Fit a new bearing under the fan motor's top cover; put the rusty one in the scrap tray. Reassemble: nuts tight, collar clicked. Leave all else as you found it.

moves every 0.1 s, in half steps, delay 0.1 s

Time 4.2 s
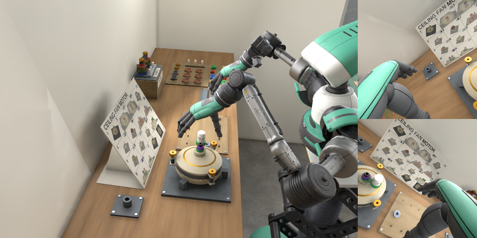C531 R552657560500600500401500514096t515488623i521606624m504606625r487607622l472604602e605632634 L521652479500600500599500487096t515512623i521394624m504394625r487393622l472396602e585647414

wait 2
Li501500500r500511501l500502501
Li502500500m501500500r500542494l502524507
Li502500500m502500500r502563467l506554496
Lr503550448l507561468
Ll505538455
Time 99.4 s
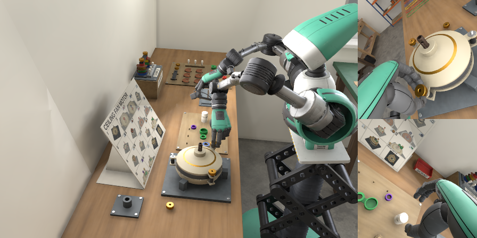C531 R541693622500600500401500510056t515511624i524582625m507582626r490540566l479539560e623649683 L542705543500600500493500600018t516471624i524436625m506439625r490457556l478458551e565613503

L498500499500500500500t502489497m500505498
hold
L500498500500502500500t501492498i499505498m500503499
L500498500500512500500t500498500i500501500m500501500e496506492
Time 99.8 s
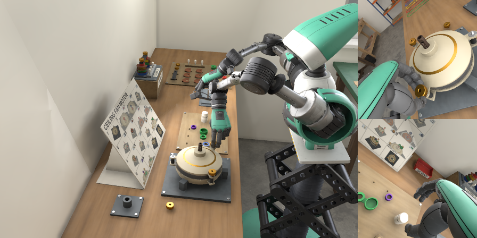C531 R541693622500600500401500510056t515511624i524582625m507582626r490540566l479539560e623649683 L542705543500600500493500600019t516471624i524436625m506439625r490457556l478458551e565613503

L500498500500524500500t500501500i500499500m500499500e493512484
L500498500500538500500t500501500i500499500m500498500e495508478
L500500500500554500500t500502500i500498500m500498500e498506472
L503500500500580500500t500502500i500498500m500497500
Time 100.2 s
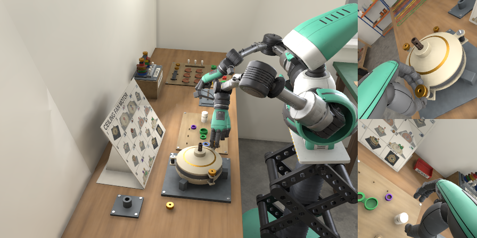C531 R541693622500600500401500510056t515511624i524582625m507582626r490540566l479539560e623649683 L542705543500600500515500599023t516473624i524434625m506437625r490457556l478458551e565614500

L501500498500600500500t500505500i500495500m500492500r500501502l500501501
L501498498500608500500m500491500r500502503l501502503
L503500497498608499500t499502500i499497500m500494500r500502507l501502506
L500500497498610499500m500498500r500500504l500500504e531492411
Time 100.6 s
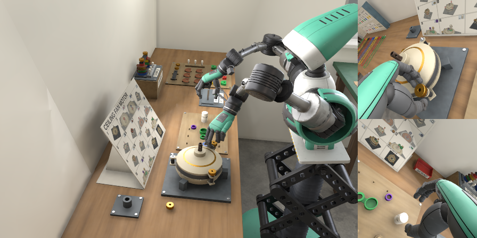C531 R541693622500600500401500510056t515511624i524582625m507582626r490540566l479539560e623650683 L542705543500600500578500563034t516478624i524429625m506429625r490458558l478460553e567612490

L501500498501610498500m500501500r500501503l500501502e529530381
L502498501501610498500r500500502l500500502e528582351
L498500499501608498500e538606355
L497500495500602500500r500500502
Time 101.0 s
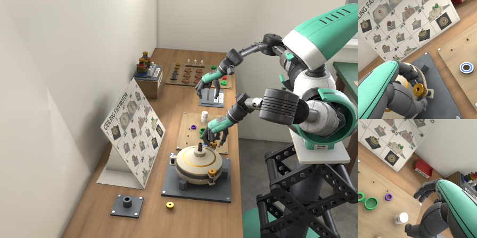C531 R541693622500600500401500510056t515511624i524582625m507582626r490540566l479539560e623649683 L542705543501600499599499485034t515478624i524429625m506429625r490459563l478460557e573619465

L498502496500598500500r500500502l500500501
L500502500501588498500
L497500500501574498500r500501501
L496500499501568498500r500501501l501500501e509518486
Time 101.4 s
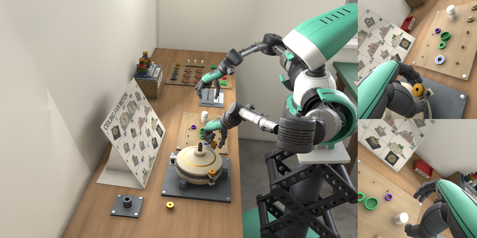C531 R541693622500600500401500510056t515511624i524582625m507582626r490540566l479539560e623649683 L542705542500600499567499425034t515477624i524429625m506429625r490459565l478460559e582630448

L496500499501570498500e497542487
L497500500501572498500l501501501e487558494
L499498502501574498500e479558506
L500500503501584498500
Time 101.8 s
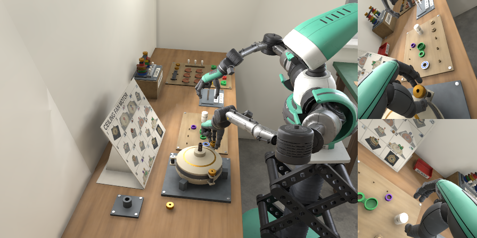C531 R541694622500600500401500510056t515511624i524582625m507582626r490540566l479539560e623649683 L541706542500600499521499402033t515477624i524429625m506429625r490460566l479461560e582637446

L499498502500596500500
L500502503500604500500
L499498504501610498500
L500498503501612498500e440512578
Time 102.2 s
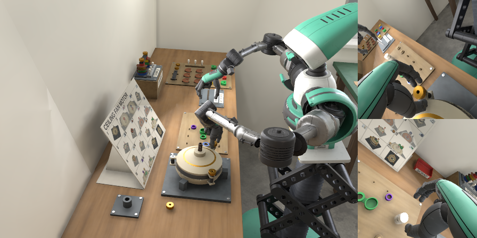C531 R541693622500600500401500510056t515511624i524582625m507582626r490540566l479539560e623649683 L541705542500600500452500412033t515477624i524429625m506429625r490460566l479461560e573645453

L499500502500612500500
L500500500497610500500e452498588
L500498500497610500500e462482588
L502498501499610502500e470480585
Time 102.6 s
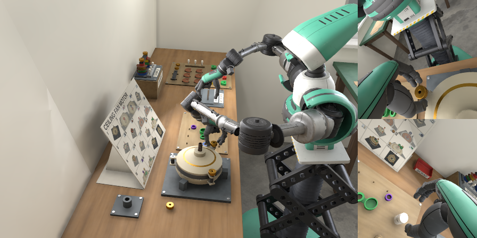C531 R541693622500600500401500510056t515511624i524582625m507582626r490540566l479539560e623650683 L541705543501600501403501476033t515477624i524429625m506429625r490460566l479461560e562647470

L500498500499612502500e478482576
L498500499497612503500e486468569
L498502499496610502500e495448561
L498498499496586502500e501452543
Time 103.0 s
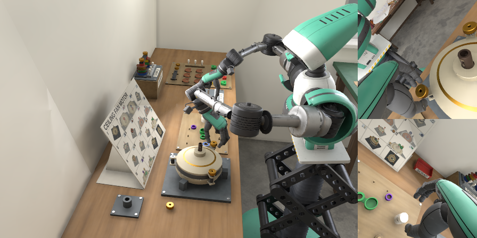C531 R541693622500600500401500510056t515511624i524582625m507582626r490540566l479539560e623649683 L542705543501600502417500555033t515477624i524429625m506429625r490460566l479461560e557643486

L500498497499542502500
L500500497499512502500
hold
hold
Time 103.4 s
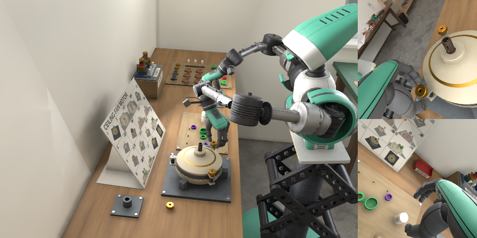C531 R541693622500600500401500510056t515511624i524582625m507582626r490540566l479539560e623649683 L542705543500600500437500577033t515477624i524429625m506429625r490460566l479461560e557637492

L500498500500498500500t500495500i500505500m500505500
hold
L500500497500496500500i500505500m500505500
Lt500496500i500505500m500505500
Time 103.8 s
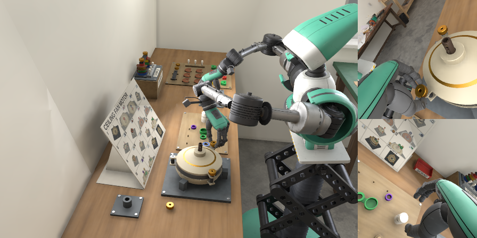C531 R541693622500600500401500510056t515511624i524582625m507582626r490540566l479539560e623649683 L542705543500600500436500577025t515473624i524433625m506433625r490460566l479461560e557637492

L498500499500494500500t500499500i500505500m500505500
L500500500500484500500t500501500i500501500m500505500
L498500499502448501500t501499500i500502500m500501500e501506483
L498500499502408501500t501491498i499505498m500503498r500500499l500500499
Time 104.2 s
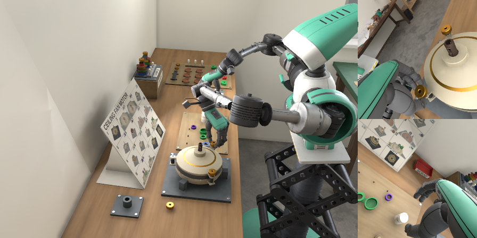C531 R541693622500600500401500510056t515511624i524582625m507582626r490540566l479539560e623649683 L542705543500600500428500569022t514474625i524435626m506438626r490460566l479461560e557637491

L500500497502388501500t502484496i499508498m500505497r500500497l500500497e509510445
L500500497500384500500t503480494i499509497m500509496l501500497e517502433
L501498496500384500500r500500497
L503498497502384501500i499509497r500500497l501499497e535502409
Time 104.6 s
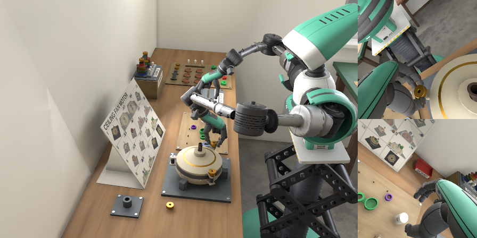C531 R541694622500600500401500510056t515511624i524582625m507582626r490540566l479539560e623649683 L541706543500600500400500495019t513472624i524437625m506438625r490460563l479461557e559639481

L504500495502384501500r500500497e546494405
L504500495502382501500t505481495r500500497l500500498
L504500495500382500500r500500497l500500498e562486411
L507500495502386501500t507481495l500500498
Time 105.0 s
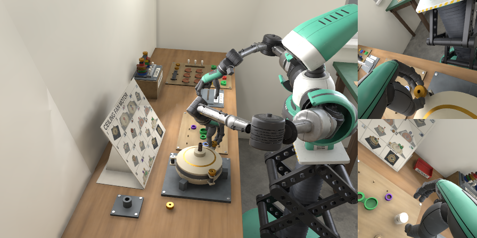C531 R541694622500600500401500510056t515511624i524582625m507582626r490540566l479539560e623650683 L541705543499600499439499420018t512471624i524438625m507438625r491460560l479461554e567639462

L507500495502396501500e560474441
L507500495502404501500m499510496r499499498l500499499e551466462
L507500498502414501500e540454481
L507500498502426501500
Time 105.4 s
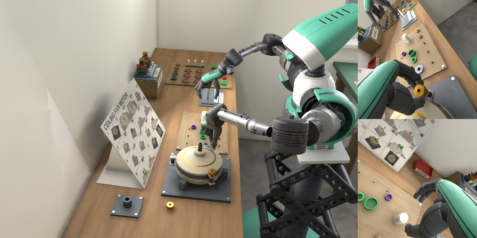C531 R541694622500600500401500510056t515511624i524582625m507582626r490540566l479539560e623649683 L541705542500600500511500401018t513470624i525436625m506437625r490460557l479460552e579633450

L507500498500434500500i498511497r500498499l500499499e518464500
L508502499500438500500e509492495
L508502499500434500500e499522492
L507500501499428502500e485542496
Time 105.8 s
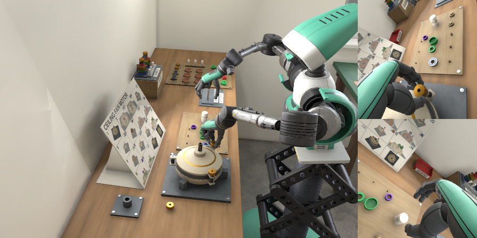C531 R541693622500600500401500510056t515511624i524582625m507582626r490540566l479539560e623649683 L541705542500600500556500417018t514470624i525436626m506437625r490458556l478459551e584626449

L506500502499422502500e472552502
L506498502500410503500e456538528
L505498504502396501500t506483495r500499499
L505498504502388501500e429486594
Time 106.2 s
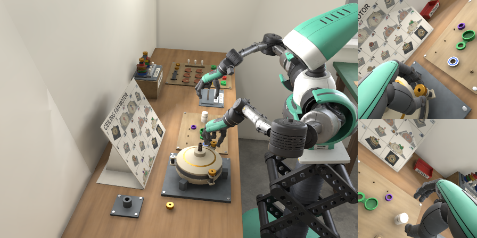C531 R541694622500600500401500510056t515511624i524582625m507582626r490540566l479539560e623649683 L541705542501600500594499466018t515470624i525436626m506437625r490458556l478459551e578635450

L503498505499384502500
L502498504499384502500e439480619
L502498504499384502500e450490612
Re500502500 L500498506499384502500e468480606
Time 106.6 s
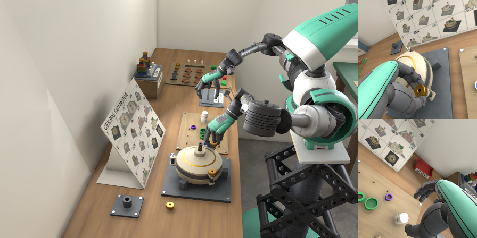C531 R541693622500600500401500510056t515511624i524582625m507582626r490540566l479539560e623649683 L542705542501600501587499549018t516470624i525436626m506438625r490457556l478459551e564632471

L499498504497386500500e487454606
L500498503497398500500e500448584
L499498502499414502500e505462562
L500500500498426499500e518446565
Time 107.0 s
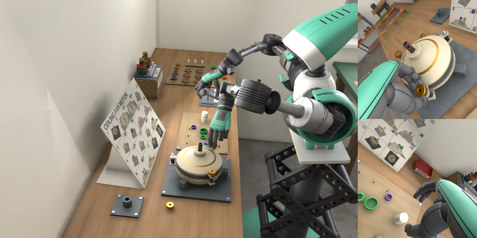C531 R541693622500600500401500510056t515511624i524582625m507582626r490540566l479539560e623649683 L542705543500600500527500596018t516470624i525436626m506438625r490457556l478459551e560625491

L498498499498444499500e535424574
L498498499499470502500t502482494i497512496m500508497
Le510484516
Lt502484495i498510497m500506497
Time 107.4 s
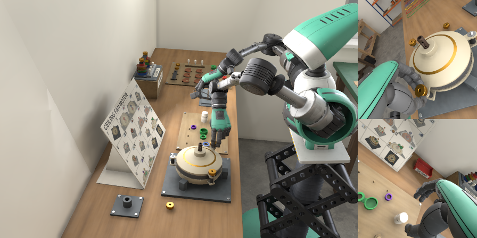C531 R541693622500600500401500510056t515511624i524582625m507582626r490540566l479539560e623649683 L542705543500600500494500600018t516471624i524436626m506439625r490457556l478459551e565614503

L498498499500500500500t502487496i499508497m500505498
L498498499500504500500t501492498i499504499m500503499
L498498499500514500500t500499500i499500500m500501500
L500498500500526500500t500501500i500499500m500499500e496506483
